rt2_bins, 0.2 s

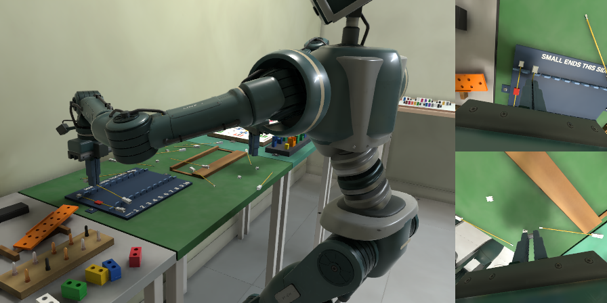R 368 -78 58, 0 0 -100, 93 -36 0, 11. L 483 437 52, 0 0 -100, 25 -97 0, 1. Base. Camera -419 870 446, 66 -69 -30, -71 -70 4

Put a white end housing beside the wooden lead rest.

0 126 168 123 128 130 101 255 128 128 128 128 128 128 255 128 128 128
